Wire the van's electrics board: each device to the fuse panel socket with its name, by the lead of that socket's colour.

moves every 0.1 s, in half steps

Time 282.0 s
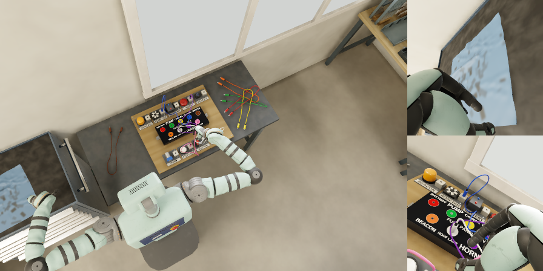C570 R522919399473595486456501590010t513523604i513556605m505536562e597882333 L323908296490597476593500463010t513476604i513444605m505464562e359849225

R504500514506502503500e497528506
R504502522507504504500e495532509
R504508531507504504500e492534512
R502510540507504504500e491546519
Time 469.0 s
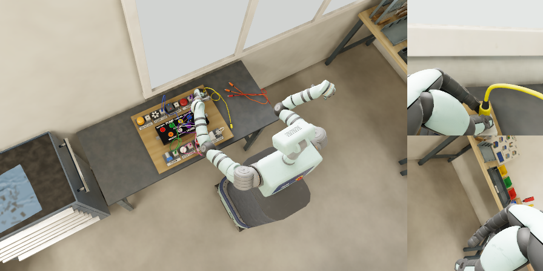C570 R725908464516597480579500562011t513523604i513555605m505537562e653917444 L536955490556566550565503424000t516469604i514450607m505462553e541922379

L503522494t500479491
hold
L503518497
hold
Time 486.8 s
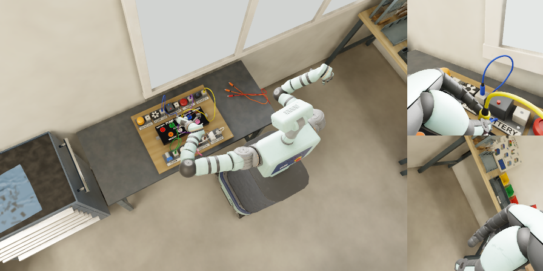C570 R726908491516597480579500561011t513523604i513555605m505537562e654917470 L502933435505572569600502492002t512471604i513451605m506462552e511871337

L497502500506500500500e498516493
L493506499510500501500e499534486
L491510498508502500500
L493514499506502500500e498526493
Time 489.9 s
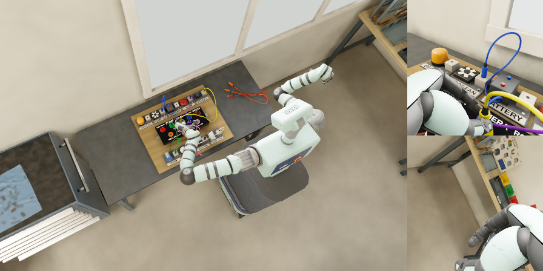C570 R726908491516597480579500561011t513523604i513555605m505537562e654917471 L499947434509565575600497491002t513471604i513451605m506462552e513890331

L494496495e503506494
L503496500e503514497
L511498502e501516501
L511496502e503520503
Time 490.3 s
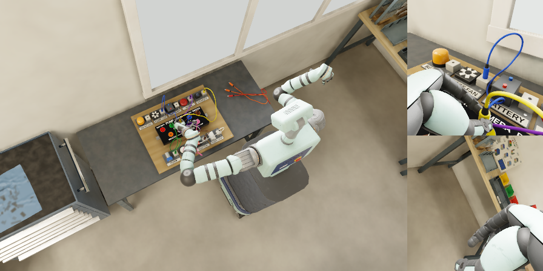C570 R726908491516597480579500561011t513523604i513555605m505537562e654917470 L499947434509565575600497491002t513471604i513451605m506462552e513892330

L509496502e503518500
Le501512501
hold
L501500499
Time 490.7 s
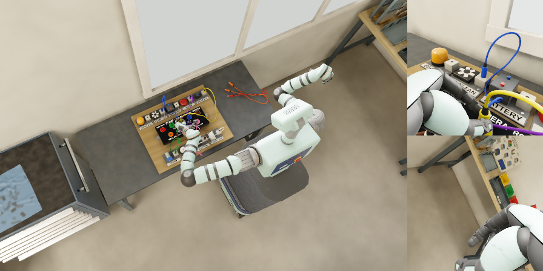C570 R726908491516597480579500561011t513523604i513555605m505537562e654917470 L500947434509566575600497491002t513471604i513451605m506462552e514895330

L501504499e503516500
L501506499e506524497
L501506499e506522497
Lt501489497i502510497
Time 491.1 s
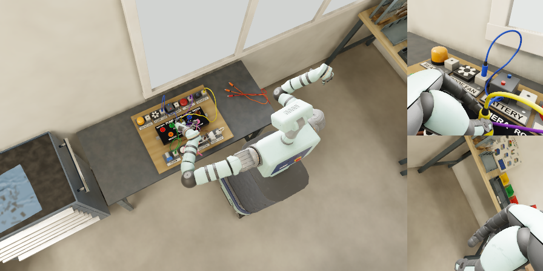C570 R726908491516597480579500561011t513523604i513555605m505537562e654917470 L500949434509565575600497491002t513471604i513451605m506462552e515898329

L501502499t501487496i502512496
Lt501484495i502514495
Lt502482493i503516493
Lt503479491i504519491
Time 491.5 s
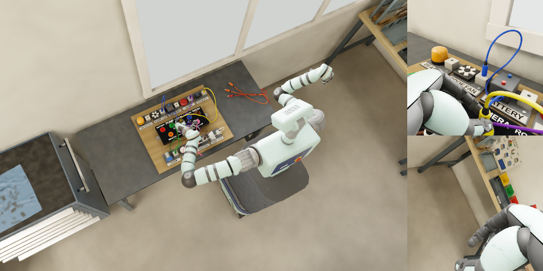C570 R726908491516597480579500561011t513523604i513555605m505537562e654917470 L499949434509565575600497491002t513471604i514451605m506462552e515898329

L501502501t502478490i503521490
L500502500t502478491e503514500
L501506499i504520491e506522497
L501508499e507524498
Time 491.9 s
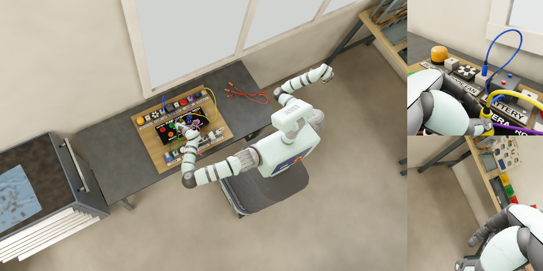C570 R726908491516597480579500561011t513523604i513555605m505537562e654917470 L499949435509565575600497491001t513471604i514452604m506462552e515900329

L501508499e507524498
L501512499e507524498
L501512499e507522498
L501512499e508524500
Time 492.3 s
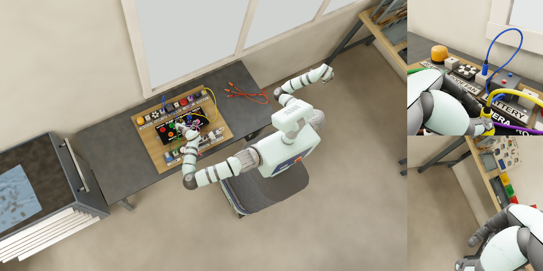C570 R726908491516597480579500561011t513523604i513555605m505537562e654917470 L499950434508565575600498491001t514471604i513452604m506462552e516904328

L501514499e508524500
Le507522501
hold
hold
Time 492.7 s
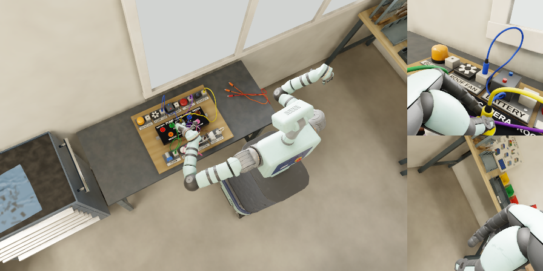C570 R727908491516597480579500561011t513523604i513555605m505537562e654917470 L499950434508565575600498491001t516471604i514453604m506462552e518907327

hold
L503506500t499480492i503517493m500500501e503510503
L506502497t498490496i501507497m500500503e507514495
L506500497t497501499i499497500m500500506e508516497
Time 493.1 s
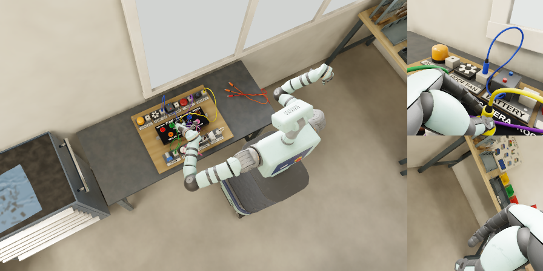C570 R726908491516597480579500561011t513523604i513555605m505537562e654917470 L500950434508565575600497491001t516471604i515452605m506462554e518908326

Lt497506500i498493501m500501506e506514500
Li499493501
L504496498497500500500t498505501i499494501m500499503
L503490500490500502500t499502500i500498500m500500502
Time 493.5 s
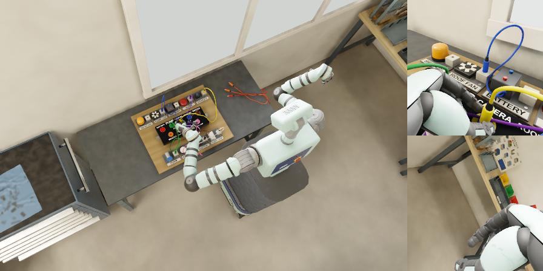C570 R726908491516597480579500561011t513523604i513555605m505537562e654917471 L500951434509566574600497491010t513476604i513445606m506463560e519909326

L503488503483500504500
L503488506478500504500i500501500m500500501
L502488507475502504500m500500501
L503488506475502504500
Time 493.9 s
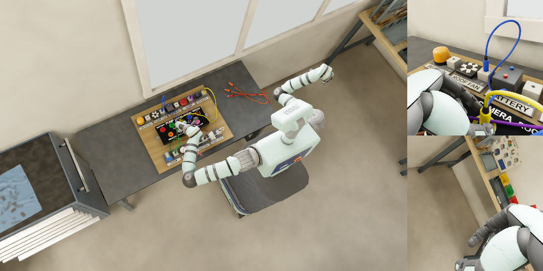C570 R726908491516597480579500561011t513523604i513555605m505537562e654917470 L500949435507577563600498491010t512477604i513445606m506463561e516905331

L504488504478500504500
hold
hold
L501496499
hold
